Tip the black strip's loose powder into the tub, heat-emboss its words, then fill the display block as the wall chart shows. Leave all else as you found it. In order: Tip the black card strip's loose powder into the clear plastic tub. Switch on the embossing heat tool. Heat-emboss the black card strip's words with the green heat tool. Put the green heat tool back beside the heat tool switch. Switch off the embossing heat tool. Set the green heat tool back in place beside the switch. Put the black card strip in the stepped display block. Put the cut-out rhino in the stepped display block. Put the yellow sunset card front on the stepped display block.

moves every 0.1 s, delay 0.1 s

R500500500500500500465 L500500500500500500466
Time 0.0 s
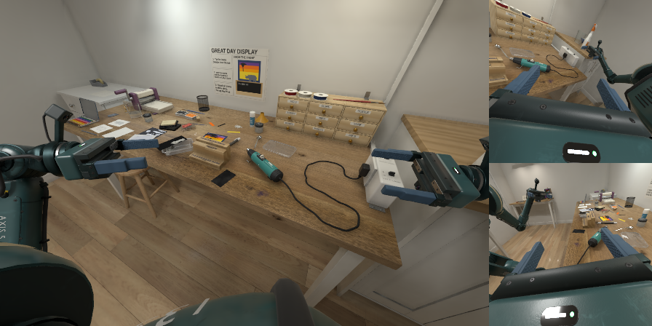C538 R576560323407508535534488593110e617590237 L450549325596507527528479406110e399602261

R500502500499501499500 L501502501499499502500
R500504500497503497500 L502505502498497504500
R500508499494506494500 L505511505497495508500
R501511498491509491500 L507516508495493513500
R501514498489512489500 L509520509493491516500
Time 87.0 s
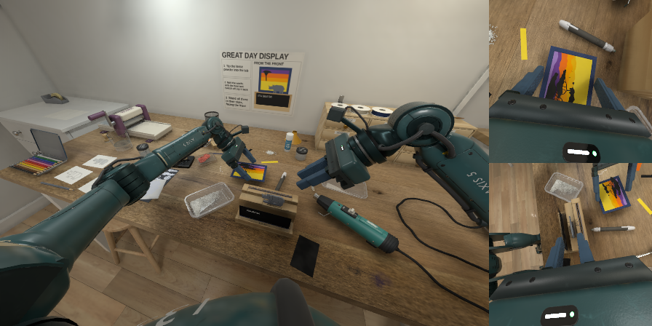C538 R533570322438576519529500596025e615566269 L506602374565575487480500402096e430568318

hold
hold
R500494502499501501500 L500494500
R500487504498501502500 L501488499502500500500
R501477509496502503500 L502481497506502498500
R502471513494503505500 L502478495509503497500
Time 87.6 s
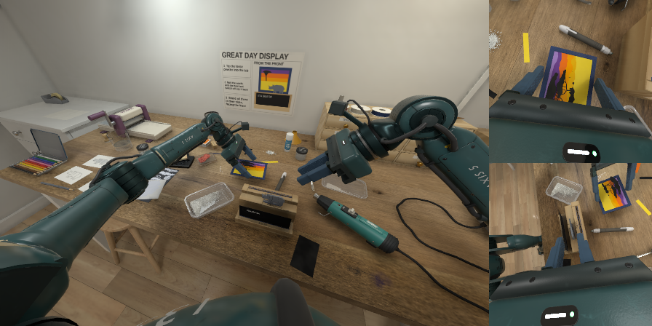C538 R533566324437575518531502595025e614565270 L506599373565575488479503402096e429567319

R504471521492505508500 L503477493514505495500
R508475528490506509500 L505478491518506494500
R512483534488507511500 L505479490520506493500
R514488539487507512500 L505479489521507493500
R514492540487507512500 L505480489520507493500
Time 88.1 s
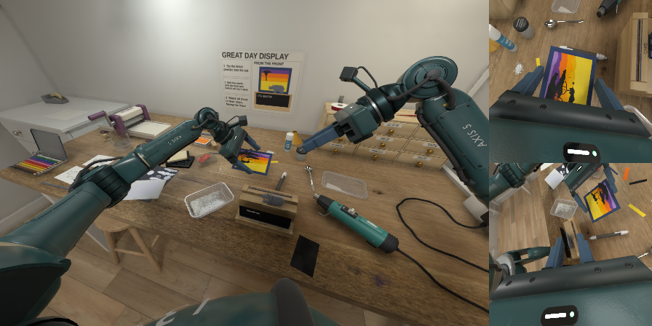C538 R538554338427567513538525589025e609559277 L508587369571570504472534410096e420567316

R511494537488507511500 L506479489520507493500
R504500530491506509500 L506479488520507493500
R496504523494505506500 L506479488521507493500
R488509514497503503500 L505479489521507493500
R484511507 L505479488520507494500
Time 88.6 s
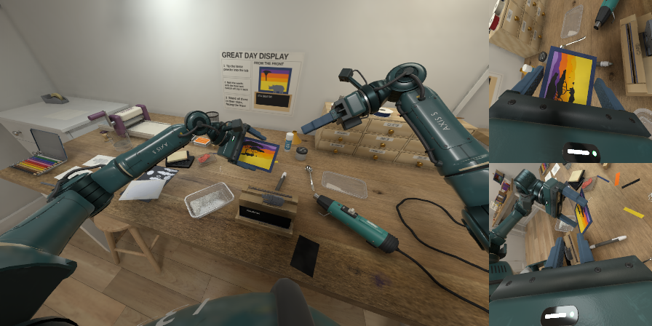C538 R540553354418556510541546579025e602557285 L511576363580556520468568435096e411570311

R486510503 L505480489518506494500
R490507501 L504483490516506494500
L503487493513504495500
L502491495509503497500
L502496497
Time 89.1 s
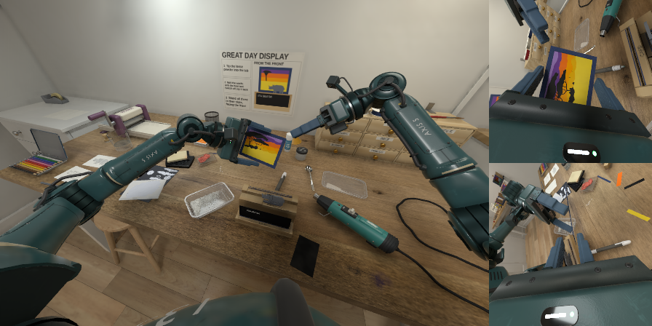C538 R535557355418556510541546578025e599559286 L513567358587542526470587461096e407572307

hold
R500500500 L500500500
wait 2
R498502500
R495504501
R490507501499501501500
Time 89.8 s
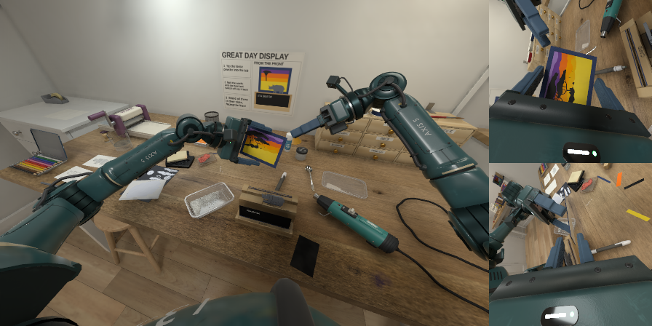C538 R534557355418556510541546578025e599559286 L513566358587541526470588463096e406572307

R487510501
R485511501
R485511501
R489508501
R493506501
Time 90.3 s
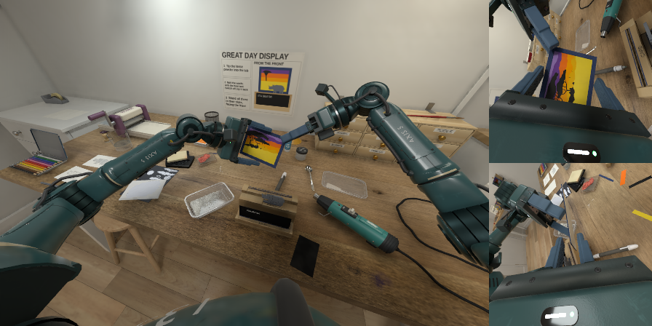C538 R528562356418556510542547578025e596562286 L513566358587541526470588463096e406572307

hold
hold
hold
R500500500500501500475
hold
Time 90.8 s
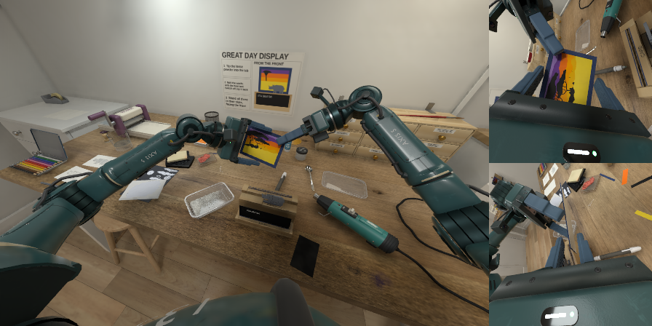C538 R526563356418556510542547578025e595563287 L513566358587541526470588463096e406572307

hold
hold
hold
hold
hold
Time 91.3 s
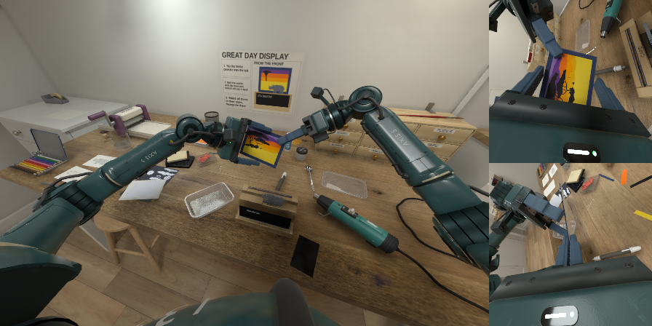C538 R526563356418556511542547577001e596563287 L513566358587541526470588463096e406572307

hold
L500500500500500500514
hold
hold
hold
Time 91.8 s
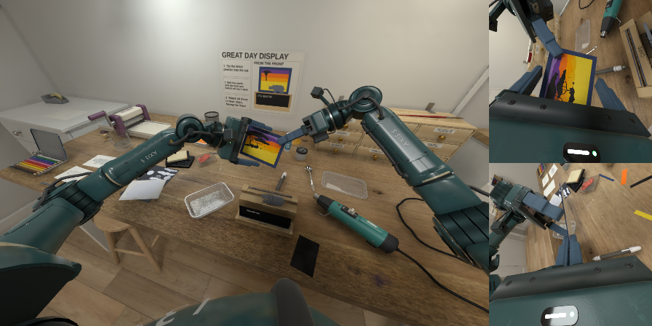C538 R526563356418556511542547577001e596563287 L513566358587541526470588463106e406572307

hold
hold
L495497498
L488494497
R500500499 L478491495
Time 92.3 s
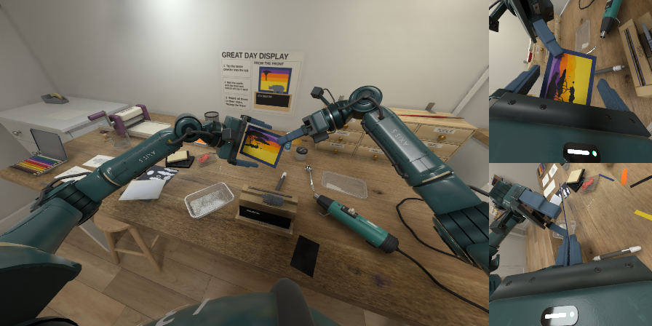C538 R526563356418556511542547577001e596563287 L512565357587541526470588463110e406572307

R500500497501499500500 L470489493
R500500490504498498500 L463488492
R500501482507496496500 L458488492
R501502473511494494500 L455489492
R501503465515493493500 L454490493500500500500
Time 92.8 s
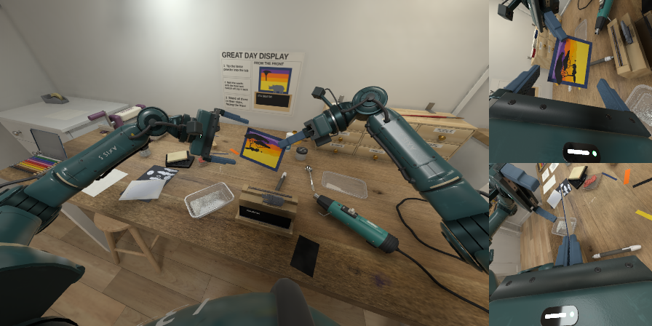C538 R526564351419558512541540582001e598564285 L494559353587541526470588463110e393567298

R502504461517492492500 L454490494
R502505463516492492500 L456491494
R501509470514493493500 L465493495
R500512479511494495500 L477495497
R500512488507495496500 L488498499
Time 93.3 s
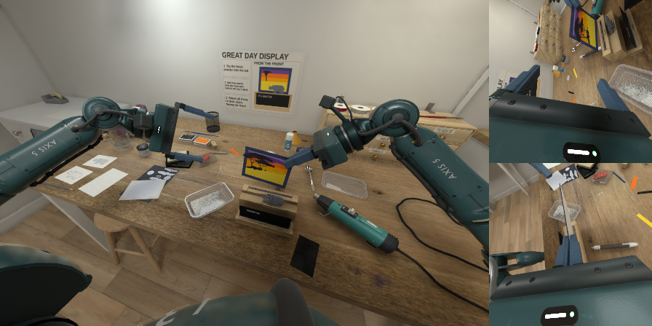C538 R526567332426564519532509594001e609568274 L472554350587541526470588463110e379558283

R500509496504497498500
R500505500
hold
R500500500
hold
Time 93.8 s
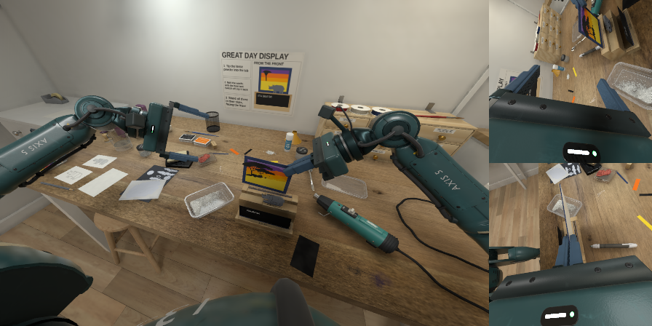C538 R526570331427565520529504596001e611570271 L471554349587541526470588463110e377556281

hold
R501502500
R501503500
R501504500
R501505500
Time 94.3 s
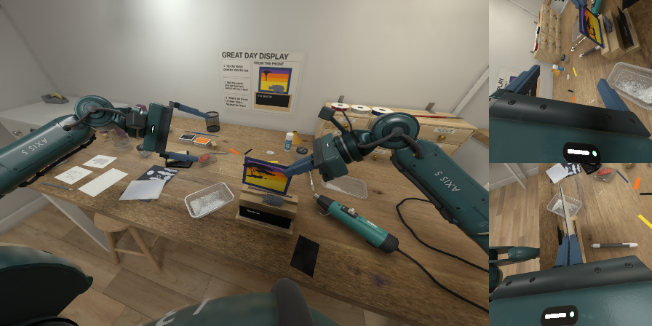C538 R527571330427565520529504596001e611570271 L471554349587541526470588463110e377556281

R501505501501501500500
R501505501
R501505500
R501505500
R500504500
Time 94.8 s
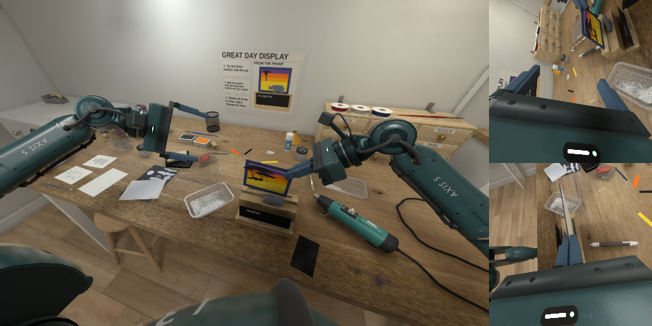C538 R527574331427565521530503595001e611572270 L471554349587541526470588463110e377556281

R500504500
R500500500
hold
hold
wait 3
R501501500
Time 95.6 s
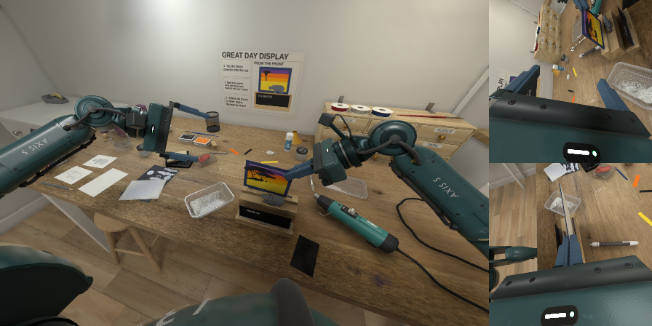C538 R527574331427565521530503595001e611572269 L471554349587541526470588463110e377556281

R502502501
R504502502
R506502502
R508503502
R508503503
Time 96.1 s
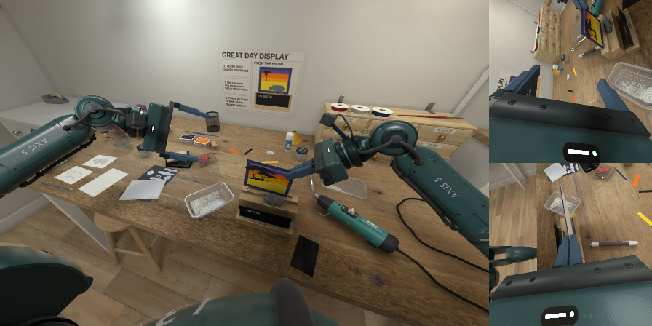C538 R528574331426564521530503595001e612572269 L471554349587541526470588463110e377556281

R507503503
R507503502
R505502498501500499500
R504502495503500499500
R502503496503500499500
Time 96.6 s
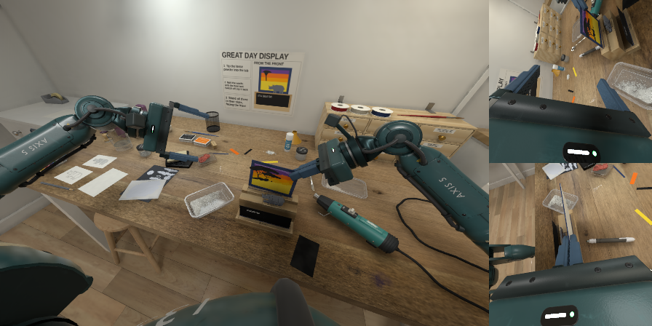C538 R532575331427565521530503595001e613572267 L471554349587541526470588463110e377556281

R500504497502500499500
R499505499500500497500
R498505500499500496500
R496504501498500495500
R496504501498500495500
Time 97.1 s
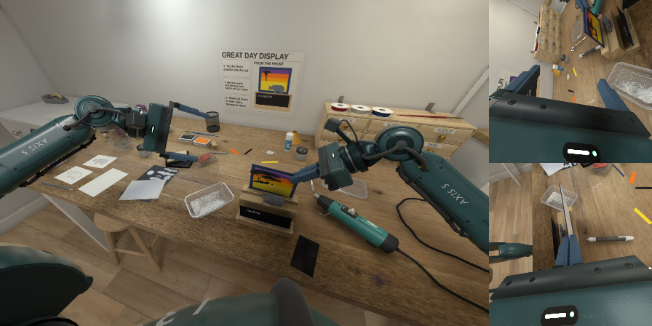C538 R531577330429567523530499595001e614572266 L471554349587541526470588463110e377556281

hold
hold
hold
R500501500500500500516
hold
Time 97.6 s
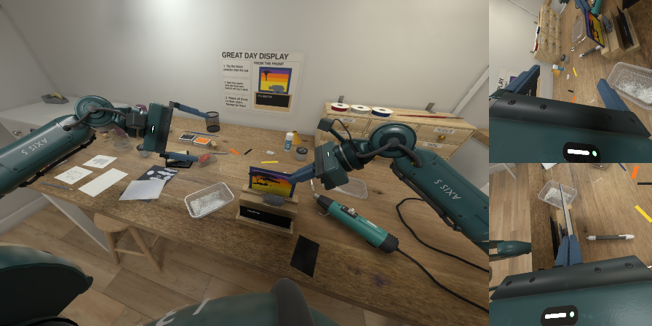C538 R530577331432570522530499595001e612571269 L471554349587541526470588463110e377556281

hold
hold
hold
hold
hold
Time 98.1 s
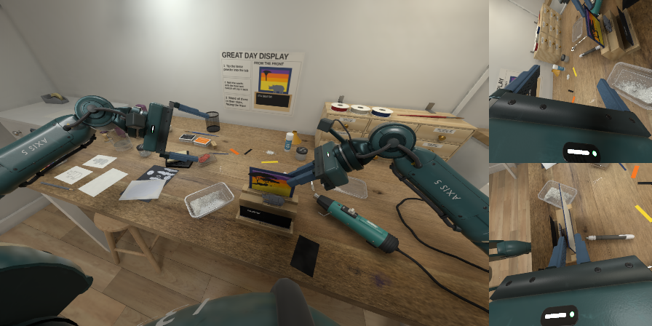C538 R530578331432570522530499595017e612571268 L471554349587541526470588463110e377556281

hold
R502497499
R506493498
R512488496
R516484493500500500540
R521480488500500500540
R524479483500499500538
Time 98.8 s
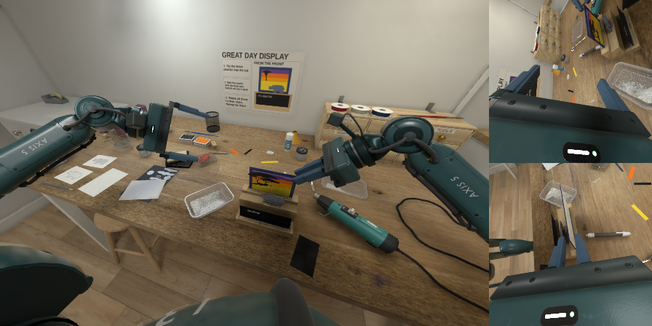C538 R535573329432570522530499595022e615569267 L471554349587541526470588463110e377556281

R528478476
R530479471
R530480469
R528481471
R521485478
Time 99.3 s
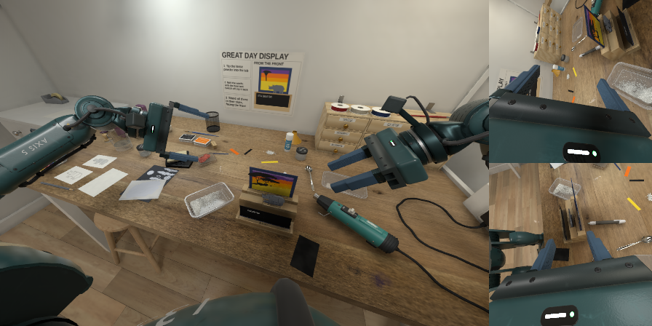C538 R550561316432570522530499596060e625563254 L471554349587541526470588463110e377556281

R514491485
R507496493
hold
hold
hold
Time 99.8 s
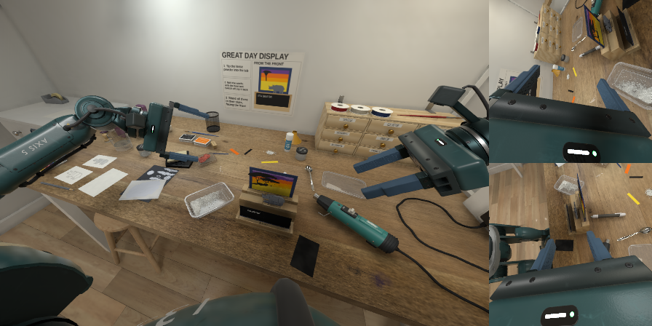C538 R556557309432570522529499596060e629560246 L471554349587541526470588463110e377556281

hold
hold
hold
hold
hold
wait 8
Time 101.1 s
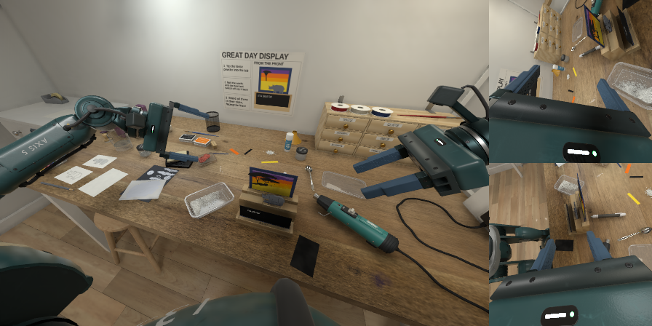C538 R556557309432570521529499596060e629560246 L471554349587541526470588463110e377556281

done
